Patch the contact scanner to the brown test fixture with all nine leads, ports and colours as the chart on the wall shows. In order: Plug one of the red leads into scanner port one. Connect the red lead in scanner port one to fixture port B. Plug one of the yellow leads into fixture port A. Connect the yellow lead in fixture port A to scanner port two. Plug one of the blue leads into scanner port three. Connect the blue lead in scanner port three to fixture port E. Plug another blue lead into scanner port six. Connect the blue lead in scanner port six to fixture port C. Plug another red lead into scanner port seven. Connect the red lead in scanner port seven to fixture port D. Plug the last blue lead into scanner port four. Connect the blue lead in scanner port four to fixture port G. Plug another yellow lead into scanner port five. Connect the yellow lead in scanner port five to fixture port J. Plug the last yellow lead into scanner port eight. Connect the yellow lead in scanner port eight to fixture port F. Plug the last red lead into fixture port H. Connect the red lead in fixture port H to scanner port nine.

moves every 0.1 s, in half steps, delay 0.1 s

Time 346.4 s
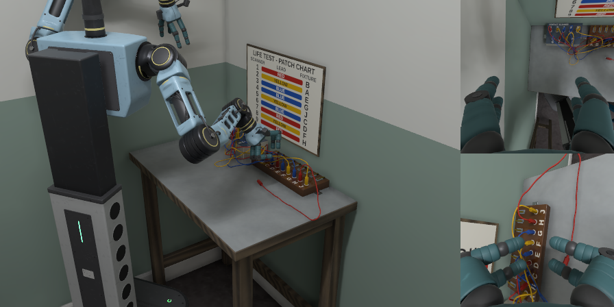C526 R535683621559580498432549446030t519477609i519523609m481523609r481477609e474639551 L444591696509596527559517421112t519566631i519434631m481434631r481566631e365531661

R458584502524540581500e493540552
R466586502518540577500e499538560
R474574501513534561500
R482556501508526542500
R488532499503514524500
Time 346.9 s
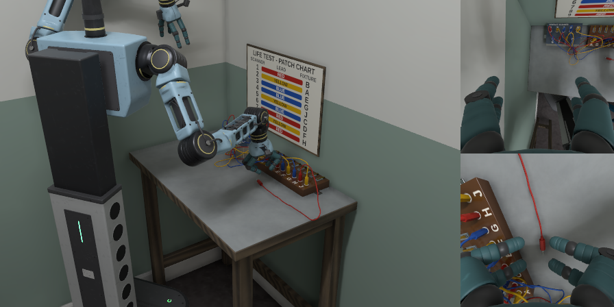C526 R526701622510599504404511474030t519477609i519523609m481523609r481477609e472647560 L444591696509596527559517421112t519566631i519434631m481434631r481566631e365531661

hold
R496504498
hold
hold
hold
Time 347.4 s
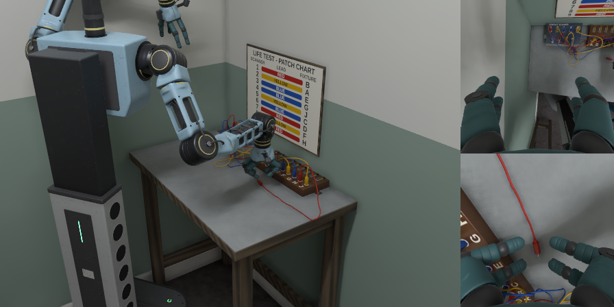C526 R525705622500600505402501480030t519477609i519523609m481523609r481477609e473648563 L444591696509596527559517421112t519566631i519434631m481434631r481566631e365531661

R502524502502486500500t500505500i500495500m500495500r500505500
R506546504504472502500
R508562504506464502500i500495500m500495500
R508560504506466502500t500505500i500495500m500495500r500505500
R504546502504478500500i500495500m500495500r500505500
R500530500t500504500i500495500m500495500r500505500
